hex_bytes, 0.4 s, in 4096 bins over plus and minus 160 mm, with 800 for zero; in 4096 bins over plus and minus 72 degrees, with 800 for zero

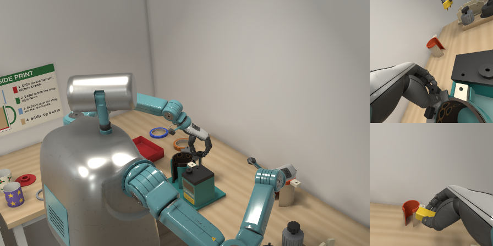R 276 930 1292, -12 76 64, 91 -17 37, 19, tips 15 29 124, 21 63 125, 4 63 125. L 11 1010 1609, -1 100 0, -100 -1 5, 20, tips 15 -29 124, 24 -63 125, 6 -64 125. Base. Camera 1172, -2 47 88, 100 5 0

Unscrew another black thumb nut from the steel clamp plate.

800800800800800800F5A8008008008008008008008008007FE7F77EB80080D2EDF298087F37FF800800800800800800800800800
